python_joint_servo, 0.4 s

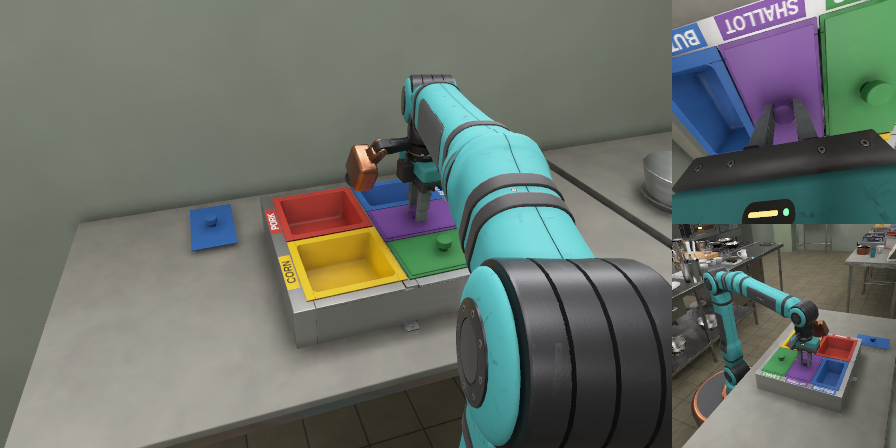R joints 19 -3 100 0 83 -108, 592 -187 108, 0 0 -100, -100 3 0, 26. Camera -59 189 585, 79 -25 -57, -31 -95 -1
arm.servo_j([0.338, -0.059, 1.753, -0.002, 1.444, -1.879])
arm.gripper.move(0.026)

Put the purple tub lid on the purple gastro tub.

arm.servo_j([0.338, -0.058, 1.755, -0.002, 1.441, -1.879])
arm.gripper.move(0.046)
